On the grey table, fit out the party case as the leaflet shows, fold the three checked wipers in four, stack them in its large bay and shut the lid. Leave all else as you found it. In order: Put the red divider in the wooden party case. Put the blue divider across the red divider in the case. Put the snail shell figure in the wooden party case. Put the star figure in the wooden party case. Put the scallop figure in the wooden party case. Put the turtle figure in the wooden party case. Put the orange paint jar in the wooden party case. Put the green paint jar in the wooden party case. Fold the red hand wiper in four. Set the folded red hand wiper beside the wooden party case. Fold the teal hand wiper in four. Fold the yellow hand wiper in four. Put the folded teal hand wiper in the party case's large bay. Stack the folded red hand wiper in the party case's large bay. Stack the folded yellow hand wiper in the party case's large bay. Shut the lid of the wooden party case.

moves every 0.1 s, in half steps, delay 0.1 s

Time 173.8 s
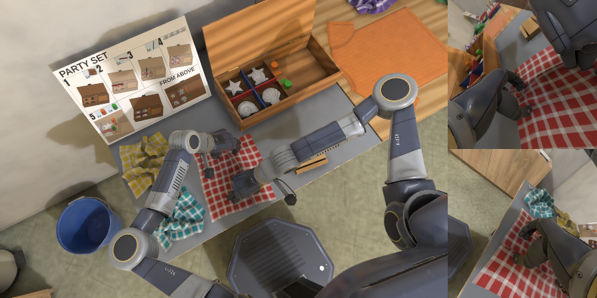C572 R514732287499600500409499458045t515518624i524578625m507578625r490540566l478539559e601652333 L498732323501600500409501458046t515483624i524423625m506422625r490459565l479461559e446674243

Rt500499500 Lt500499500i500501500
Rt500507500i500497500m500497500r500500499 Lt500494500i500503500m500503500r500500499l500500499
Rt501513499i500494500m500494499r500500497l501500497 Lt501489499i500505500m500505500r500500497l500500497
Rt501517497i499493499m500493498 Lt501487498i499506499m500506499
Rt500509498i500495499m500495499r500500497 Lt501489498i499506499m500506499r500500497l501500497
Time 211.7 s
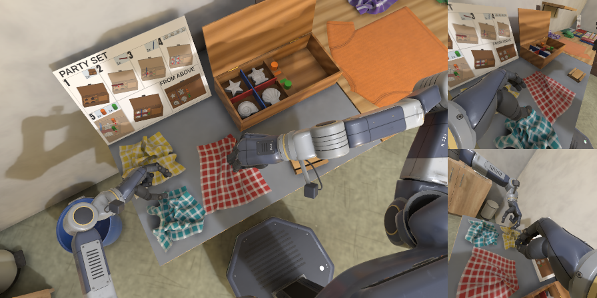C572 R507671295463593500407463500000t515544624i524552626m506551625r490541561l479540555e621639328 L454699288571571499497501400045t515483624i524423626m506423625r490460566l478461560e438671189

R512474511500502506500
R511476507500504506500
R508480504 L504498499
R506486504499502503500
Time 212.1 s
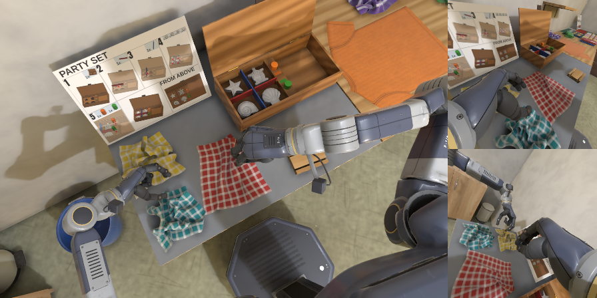C572 R509665297459591501409459502000t515544624i524552626m506551625r490541561l479540555e625643328 L454699288571570498497500400045t515483624i524423626m506423625r490460566l478461560e438670189

R505492503
R504496499501500502500
hold
R502500499
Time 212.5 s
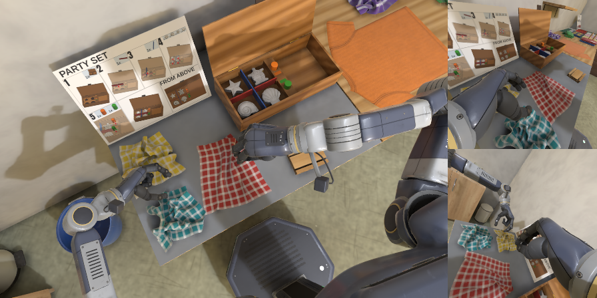C572 R509664298458591501409458502000t515544624i524552626m506551625r490541561l479540555e626643328 L454699288571570498497500400045t515483624i524423626m506423625r490460566l478461560e438670189

R502500499
R499506496499500498500t500501499i499498499m499500500r499500501
R498518492498502494500t499499500i499500500m500501500r499500502l500500502
R493532490499506490500t499491500i499507500m500507500r500498503l501498503
R489544485498506488500t499495501i500503500m500503501r500498504e466482507
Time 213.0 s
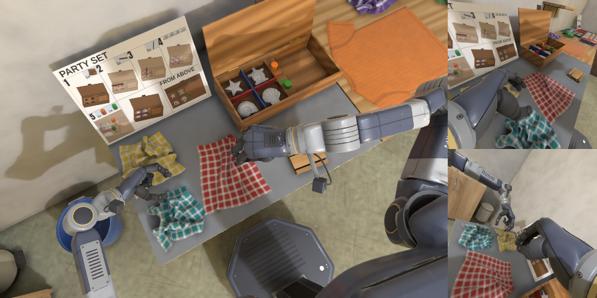C572 R509666298460591501409460503000t515543623i524552626m506552625r490541562l479540556e625643328 L454699288571570498497500400045t515483624i524423626m506423625r490460566l478461560e438670189

R486550481498506488500t500490501i500509500m500509501r500499503l500499502
R488552481498508486500t500497500i500503500m500503500
R488552483500508485500t501492500i500508500m501508500r500501501
R486550483500508485500t500499500i500501500m500501500l500501501
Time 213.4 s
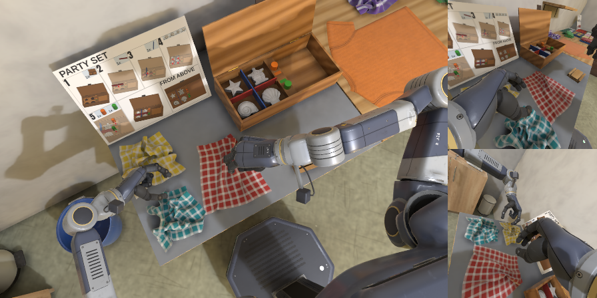C572 R506677294469595501405469508010t515534624i524559626m506560626r490539565l479538559e616640330 L454699288571570498497500400045t515483624i524423626m506423625r490460566l478461560e438670189

R488550483498508486500t500492500i500508500m500508500e447498504
R488552483498508486500t500499500i500501500m500501500e449498504
R488552483498508486500t500492500i500508500m500508500
R488552483498508486500t500499500i500501500m500501500
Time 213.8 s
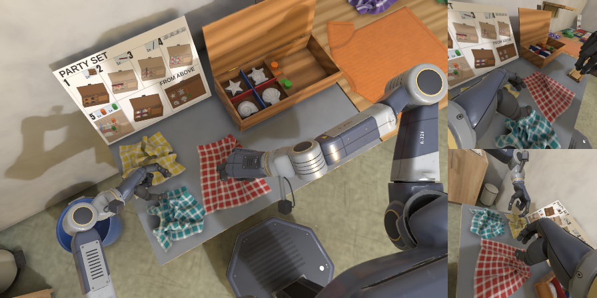C572 R503690290481598501403481515021t515529624i524565626m506565626r490540566l478539560e601640331 L454699288571570498497500400045t515483624i524423626m506423625r490460566l478461560e438670189

R488550483498506486500t500491500i500508500m500508500
R486550483498506486500t500499500i500501500m500501500e444508495
R486552483500508485500t500491500i500509500m500508500
R488552483500508485500t500499500i500501500m500501500
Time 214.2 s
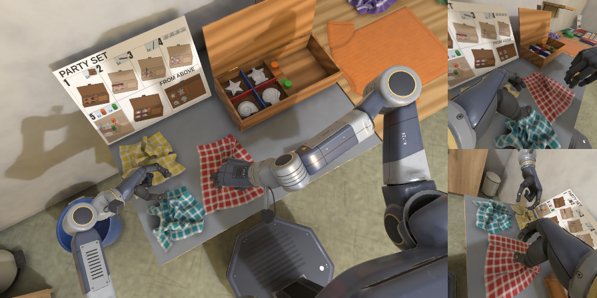C572 R500700287491600500402491520033t515523624i524571626m506571626r490540566l478539560e593642331 L454699288571570498497500400045t515483624i524423626m506423625r490460566l478461560e438670189

R488552483498508486500t500491500i500508500m500508500
R488552483498506486500t500499500i500500499m500501500
R489552485498506488500t500492500i500508500m500508500e455520489
R489552487499506490500t501500500i500501500m500500499e458520488
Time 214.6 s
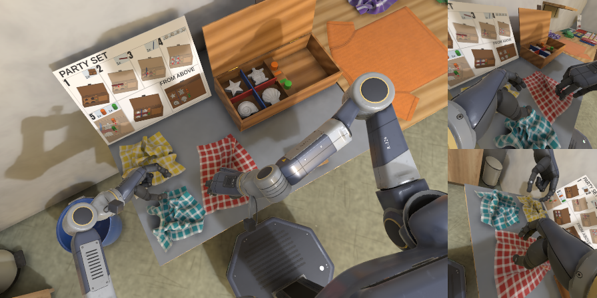C572 R497712284502600499403502525045t515517624i524577625m506577626r490540566l478539560e581647329 L454699288571570498497500400045t515483624i524423626m506423625r490460566l478461560e438670189

R490552488498504494500t500494500i500507500m500506499e467528489
R491552492t500499500i500501500m500501500e479532494
R494550494t500495500i500504500m500505500
R496544495
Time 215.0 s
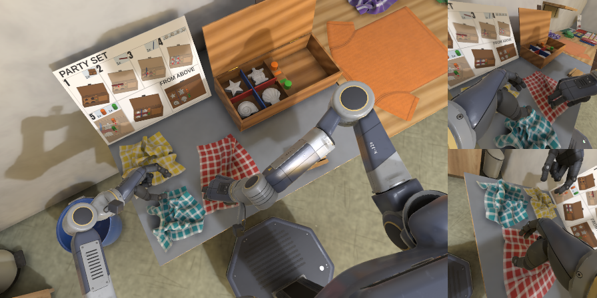C572 R495723281507600498404507528054t515513624i524582625m506581625r490540566l478539560e574652327 L454699288571570498497500400045t515483624i524423626m506423625r490460566l478461560e438670189

R497534497
R499524498i500501500
R505514496
R512504492
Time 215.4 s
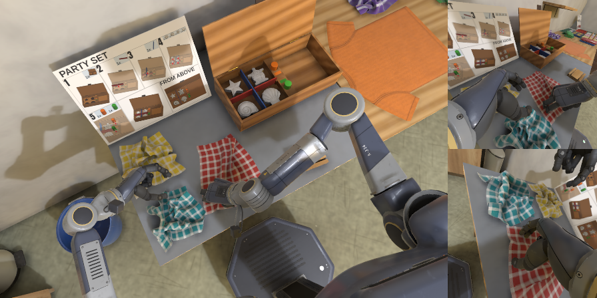C572 R494731281507600498404507528059t515510624i524584626m506584625r490540566l478539560e572658327 L454699288571570498497500400045t515483624i524423626m506423625r490460566l478461560e438670189

R520504485i500501500e500498500
R526504481
R529504478
R531504478m500500501
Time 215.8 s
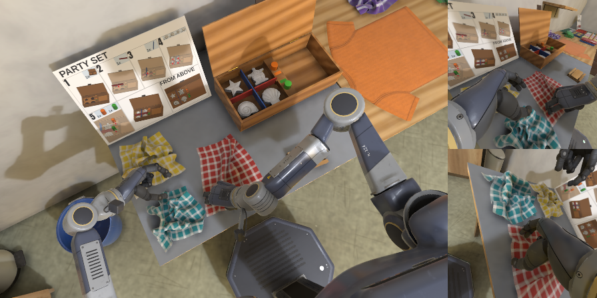C572 R496732278506600498404506528060t515509624i524585625m506585625r490540566l478539560e572658327 L454699288571570498497500400045t515483624i524423626m506423625r490460566l478461560e438670189

R530504476i500498500
R531504478
R531504478e497498499
R531504478
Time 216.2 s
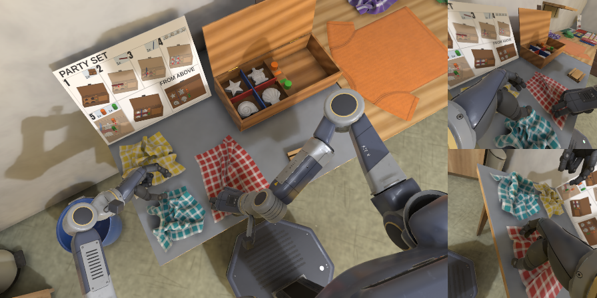C572 R502732274505600498404506528060t515509624i524584625m506585625r490540566l478539560e573659327 L454699288571570498497500400045t515483624i524423626m506423625r490460566l478461560e438670189

R530504476m501499501
R530504476
R530504476m501498501
R531504478
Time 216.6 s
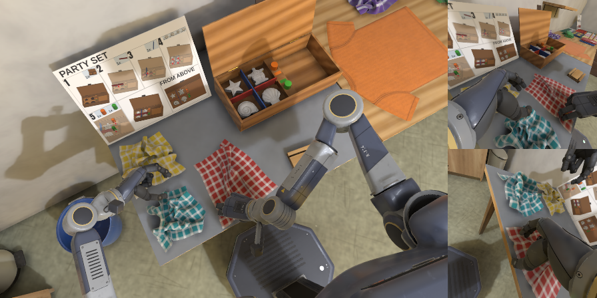C572 R507731269505600498404506528060t515509624i524584625m507585625r490540566l478539560e572659327 L454699288571570498497500400045t515483624i524423626m506423625r490460566l478461560e438670189

R527504479m500498500
R526504481
R522504484e495500497
R517504488
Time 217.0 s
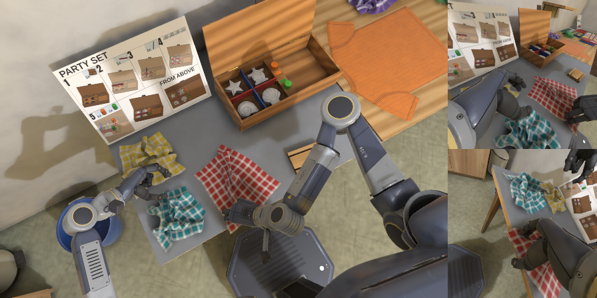C572 R512732265505600498404506528059t515509624i524584625m507584625r490540566l478539560e572661326 L454699288571570498497500400045t515483624i524423626m506423625r490460566l478461560e438670189

R512504492i500501500
Rm499500501
hold
hold
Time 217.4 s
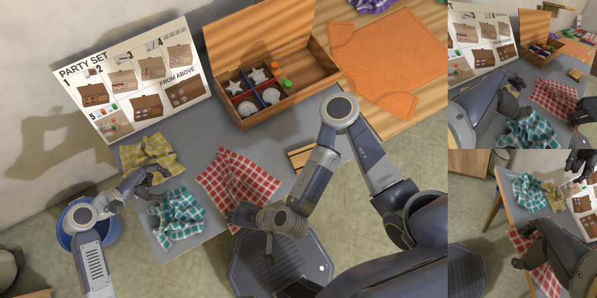C572 R513732264505600498404506528060t515509624i523585625m506584625r490540566l478539560e571661326 L454699288571570498497500400045t515483624i524423626m506423625r490460566l478461560e438670189

R508498498501500502500t500498500i500501500m500501501
R510492497502502506500t500496500i500504500m500504501
R507490496504504511500t500496500m500505500
R504490492505504515500t500497500i500503500
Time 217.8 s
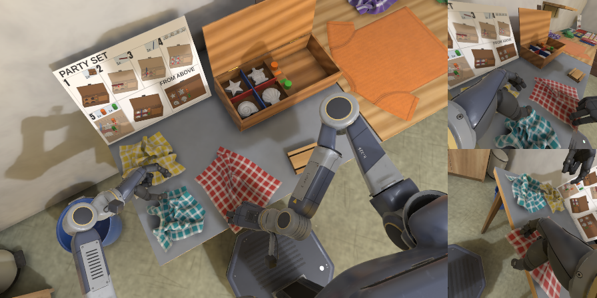C572 R514731263502600499404502529065t515507624i524587625m506587626r490540566l478539560e571661326 L454699288571570498497500400045t515483624i524423626m506423625r490460566l478461560e438670189

R499496492505504517500t500497500i500502500m500503499
R497504490507504517500t500497500i500503500m500502499
R493510492507504517500
R493510492505504517500t500497500i500503500m500502500e484520488
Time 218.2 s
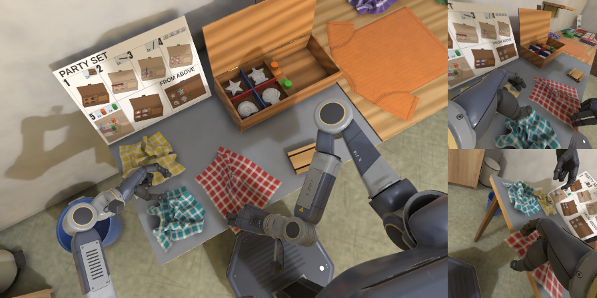C572 R513731262490599504406489532072t515503624i524590625m506591625r490540566l478539560e569665325 L454699288571570498497500400045t515483624i524423626m506423625r490460566l478461560e438670189

R493508492505504517500e483520487
R493508492508504518500t500497500i500502500m500503500e480524483
R493510492508504518500e480524483
R493510492505504517500t500498500i500502500m500502500
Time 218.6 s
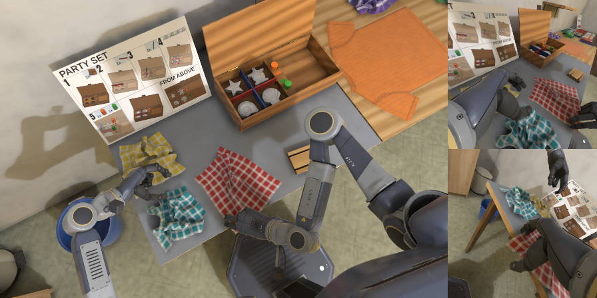C572 R510733261477597509409475533078t515500624i524593625m506593625r490540566l478539560e565670321 L454699288571570498497500400045t515483624i524423626m506423625r490460566l478461560e438670189

R493510492505504517500
R493510492507504517500t500498500i500502500m500502500
R493510492507504517500
R492510494505504517500m500502500
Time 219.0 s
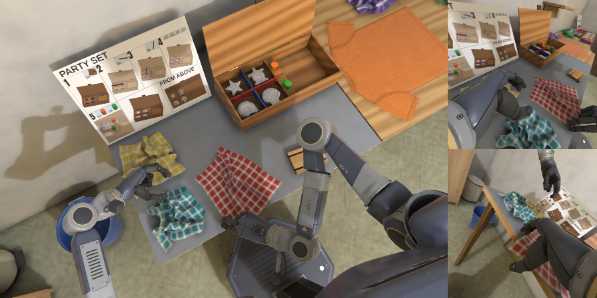C572 R508735259466593515414463535082t515498624i524595625m506595625r490540566l478539560e561676317 L454699288571570498497500400045t515483624i524423626m506423625r490460566l478461560e438670189

R485508505504504513500i500501500
R477504514502502508500
R474502519e501482508
R476502522
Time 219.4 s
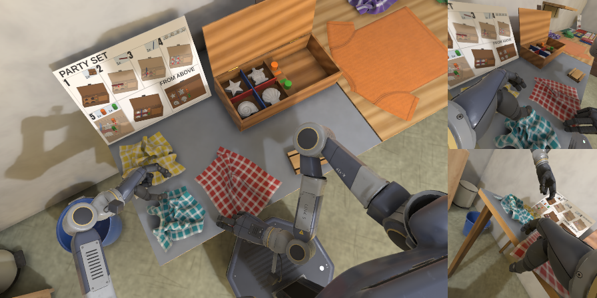C572 R503736261458589518418455535084t515497624i524596625m506596625r490540566l478539560e560679315 L454699288571570498497500400045t515483624i524423626m506423625r490460566l478461560e438670189

R481500519
R488498510
R495498504
hold
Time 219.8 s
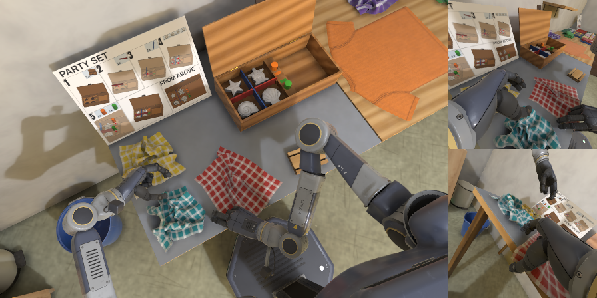C572 R499736264458589518418455535084t515497624i524596625m506596625r490540566l478539560e561676317 L454699288571570498497500400045t515483624i524423626m506423625r490460566l478461560e438670189

R503500501
hold
hold
R500498500
R501498502
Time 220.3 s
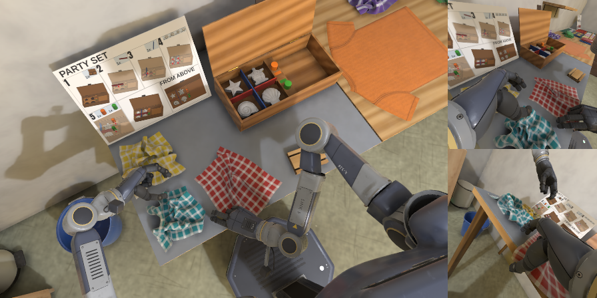C572 R499737264458589518418455535084t515497624i524596625m506596625r490540566l478539560e561676317 L454699288571570498497500400045t515483624i524423626m506423625r490460566l478461560e438670189

R503498501t501505500i500498500m500497500r500500499l501500499
R506496500t500503500i500497500r500500501l501500500
R508496498t500503500i500498500m500498500r500499500
R508496498t500507500i500495500m500495500r500500498l500500499
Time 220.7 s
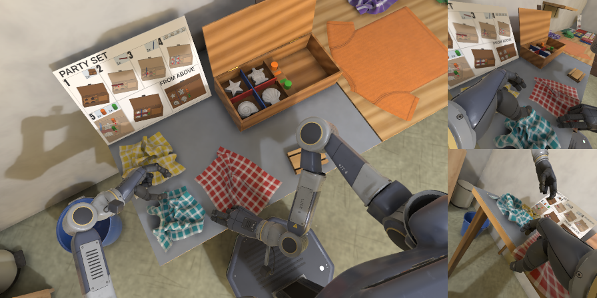C572 R499736265458589518418455535078t515501624i524594625m506594625r490540566l479539559e561676317 L454699288571570498497500400045t515483624i524423626m506423625r490460566l478461560e438670189

R507496496t500504500i500495500r500501500l499500500
R505496496t500502500i500499500m500498500l500500501
R505496496t500507500i500496500m500496500r500500499l500500499
R508494498t500504500i500495500m500495500r500499500l501500500
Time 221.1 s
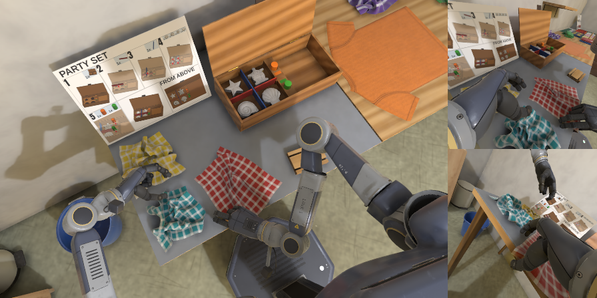C572 R500735264458589518418455535070t515505625i524590625m506590625r490541566l478539560e561676317 L454699288571570498497500400045t515483624i524423626m506423625r490460566l478461560e438670189

R508494498
R506496498t500503500i500495500m500495500r500500501
R506496498t500501500i500499500m500499500
R508496498t500506500i500497500m500497500r500501499l500500499
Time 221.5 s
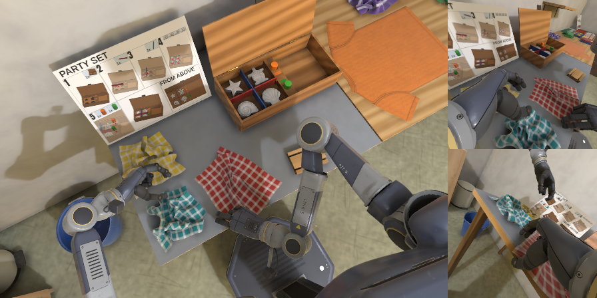C572 R501735264458589518418455535058t515511625i524584625m506584625r490540566l479539559e561676317 L454699288571570498497500400045t515483624i524423626m506423625r490460566l478461560e438670189

R508496498t500504500i500495500m500495500r500501500l500500501
R507496496t500502500i500498500m500498500r499500500l500500501
R507494496t500507499i500495499m500496499r500500499l500500499
Rt500504500i500495500m500495500r500499500l500500499
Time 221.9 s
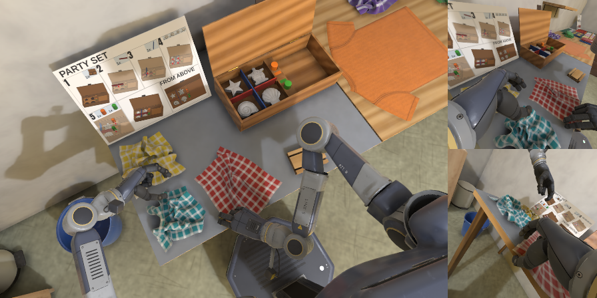C572 R502734263458589518418455535051t515514625i524580625m506581625r490541566l479539560e561676317 L454699288571570498497500400045t515483624i524423626m506423625r490460566l478461560e438670189

R506496498t500504500r500500501l501500500
R508498498i500496500m500496500r500500501l500500501
R506498498t500503500i500499500m500499500
Rt500501500i500499500m500499500
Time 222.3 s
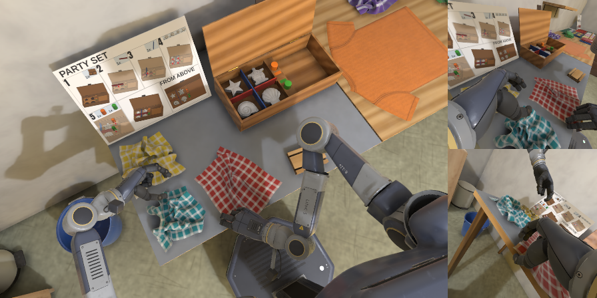C572 R503733263459589518418455535041t515519624i524574625m506575625r490540566l479539560e561676317 L454699288571570498497500400045t515483624i524423626m506423625r490460566l478461560e438670189

Rt500504500i500498500m500498500r500500499l500500499
Rt500499500i500499500m500499500r500500501l501500500
Rt500502500i500497500m500497500r500500501
R504498499t500503500i500499500m500499500r500500499
R506498498t500503500i500498500m500497500r500500499
R508498498t500503500m500499500e496494499
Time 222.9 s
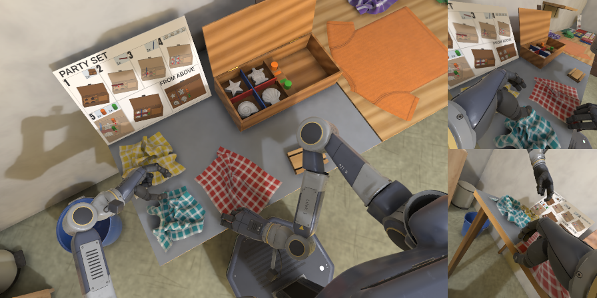C572 R503733263458589518418455535035t515522624i524572625m506572625r490540566l479539560e562676317 L454699288571570498497500400045t515483624i524423626m506423625r490460566l478461560e438670189

R508498498t500507498i500496499m500496499r500500498l500500498
R506496498t500503500i500496500m501496500r500500501l499500500
R506496498t500503500i500496500m501496500r500500501
R506496498i500497501m500497501l500500501
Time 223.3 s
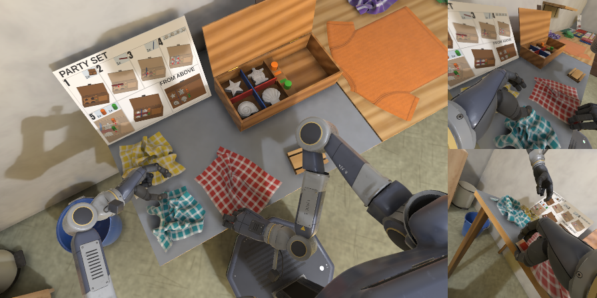C572 R504733262458589518418455535026t515528624i524569625m506569625r490540565l479539559e561676317 L454699288571570498497500400045t515483624i524423626m506423625r490460566l478461560e438670189

R508498498t500503500i500496500m500496500
R508498498t500503500i500496500m500495500
R508498498t500504500i500495500m500495500
R506496498i500495500m500495500
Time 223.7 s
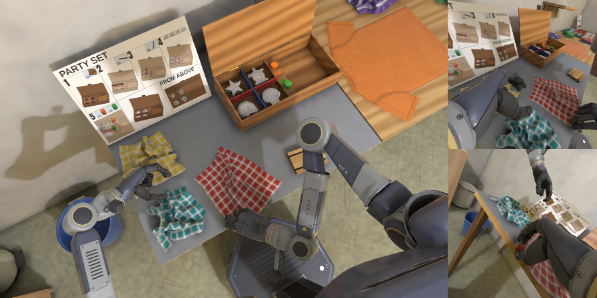C572 R505732262458589518418455535019t515530624i524564625m506564625r490540566l478539560e561676317 L454699288571570498497500400045t515483624i524423626m506423625r490460566l478461560e438670189

R506496498t499503500i500495500m500495500
R508498498t499503500i500495500m500495500
R508500499t500504500i500495500m500495500
Rt500504500i500495500m500495500
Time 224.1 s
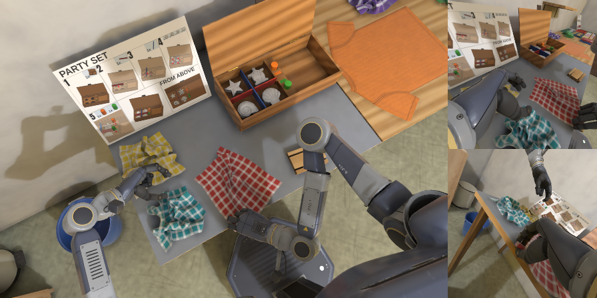C572 R506732262459589518418455535009t515534624i524558625m506557625r490540566l478539560e561676317 L454699288571570498497500400045t515483624i524423626m506423625r490460566l478461560e438670189

Rt500504500i500494500m500495500
Rt500504500i500494500m500495500
Rt500504500i500494499m500495500
Rt500505500i500495499m500495500
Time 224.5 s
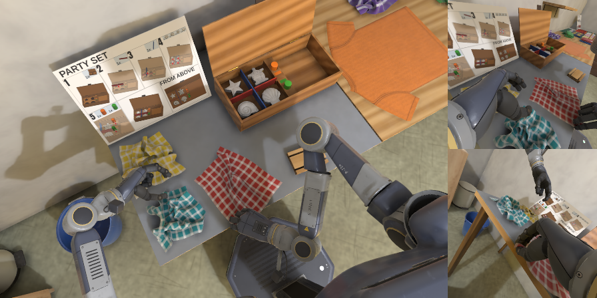C572 R507732262458589518418455535000t515538624i524552626m507552626r490540566l478539560e561676317 L454699288571570498497500400045t515483624i524423626m506423625r490460566l478461560e438670189

Rt500506500
Rt500506498i499497499m499496498
Rt501513496i498495498m499493496r500500498l500500499
Rt502518494i497492497m499490495r500500497l501500497
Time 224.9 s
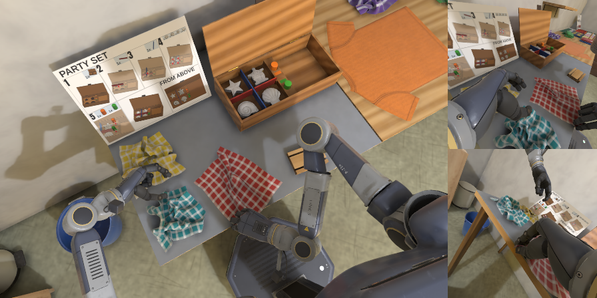C572 R507732262458589518418455535000t515537626i524549625m507550627r490540566l478539560e561676317 L454699288571570498497500400045t515483624i524423626m506423625r490460566l478461560e438670189

Rt502520493i497491496m499490495r500500497
Rr500500497l501501497
Rr500500497
R503496497r500500497l500500498
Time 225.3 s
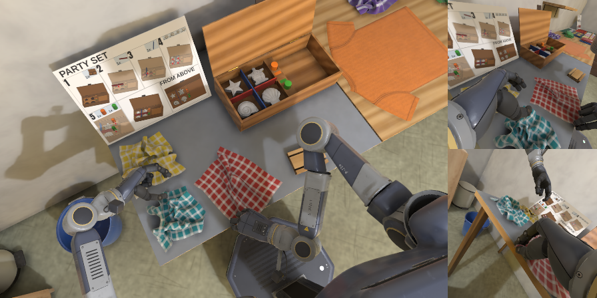C572 R507732262458589518418455535000t515538625i525548625m509549627r490540563l479539556e561676317 L454699288571570498497500400045t515483624i524423626m506423625r490460566l478461560e438670189

R503492497r500500497l500500498
R502484499i496492497l500500498
R503476501500498500500r500501497l500501498
R503472503499496498500l500501498
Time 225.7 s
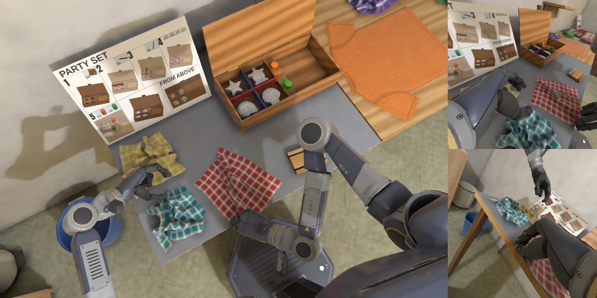C572 R507730262458589518418455535000t515538625i525548625m509549627r490540559l479540554e561676318 L454699288571570498497500400045t515483624i524423626m506423625r490460566l478461560e438670189

R500472506499496496500l500501498e509468516
R499472511499496496500r499501499e512464517
R499474511499494496500l500501499e516464516
R501472508499494496500r500501499
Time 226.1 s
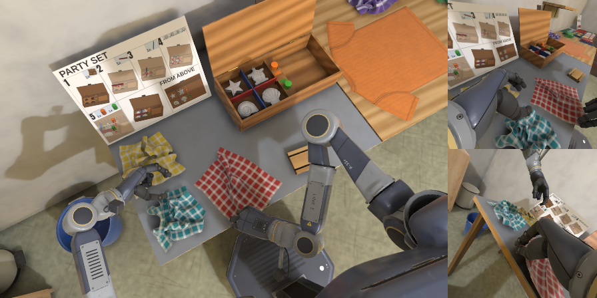C572 R507724263460590516416457533000t515538625i524548625m508549627r490541557l478541551e563670321 L454699288571570498497500400045t515483624i524423626m506423625r490460566l478461560e438670189

R499472511499494496500r500502499
R501472510499494496500
R499472511499494498500
R499474509499494498500
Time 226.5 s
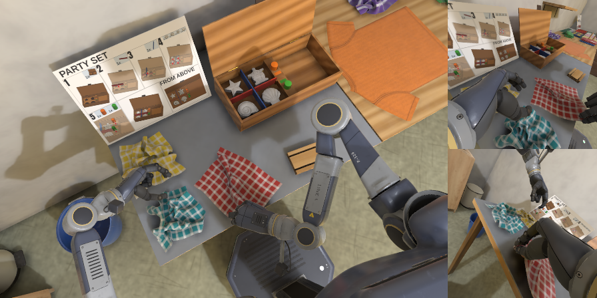C572 R506719266462592513413460530000t515538625i524548625m508549627r490543556l478542551e568663324 L454699288571570498497500400045t515483624i524423626m506423625r490460566l478461560e438670189

R500478506499494496500e521468512
R502480506e515474508
R501486504499498498500e510480505
R501492502
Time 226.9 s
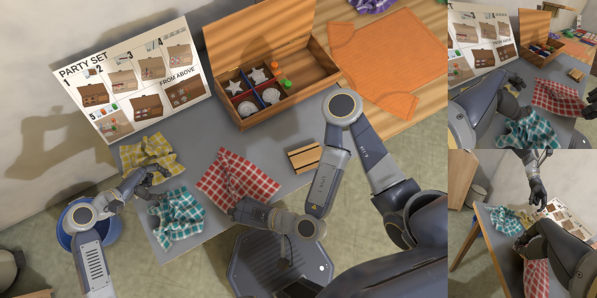C572 R506714267464593511411462526000t515538625i524548625m508549627r490543556l478542551e572657327 L454699288571570498497500400045t515483624i524423626m506423625r490460566l478461560e438670189

R503496501
hold
hold
hold
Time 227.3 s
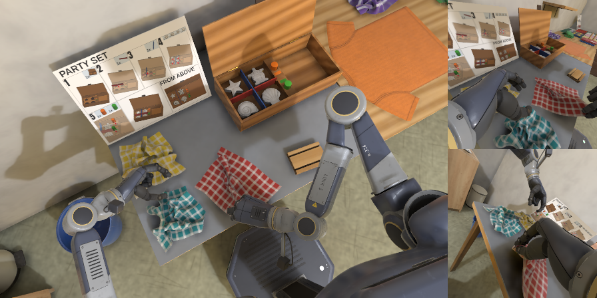C572 R506713268464593511411463526000t515538625i524548625m508549627r490543556l478542551e573655327 L454699288571570498497500400045t515483624i524423626m506423625r490460566l478461560e438670189

hold
Re508512504
Re519540507
R502498499e530564509
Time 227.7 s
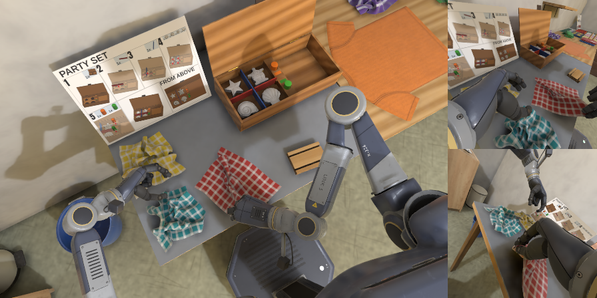C572 R506713268464593511411463526000t515538625i524548625m508549627r490543556l478542551e573656327 L454699288571570498497500400045t515483624i524423626m506423625r490460566l478461560e438670189

Re530570503
Re528570497
Re530570495
Re530570490
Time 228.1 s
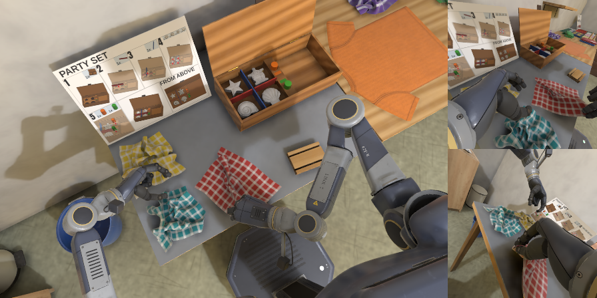C572 R506713268464593511411463526000t515538625i524548625m508549627r490543556l478542551e579671328 L454699288571570498497500400045t515483624i524423626m506423625r490460566l478461560e438670189

R503490503501498502500
R503480510500496500500e525502505
R503468516500494500500e527480512
R505456522498494501500e533466517
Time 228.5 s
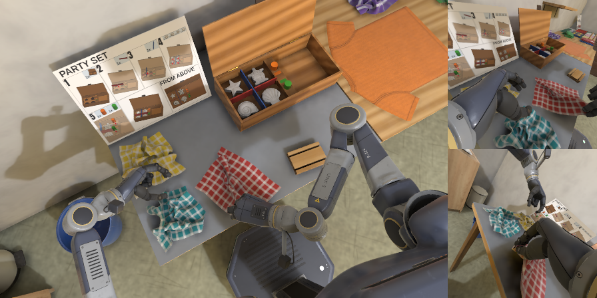C572 R506711269464593511411463525000t515538625i524548625m508549627r490543556l478542551e584679327 L454699288571570498497500400045t515483624i524423626m506423625r490460566l478461560e438670189

R505448523500492500500e538458521
R506446525500492500500e542456518
R506448525500492500500e542458514
R504448526500492500500e544456513
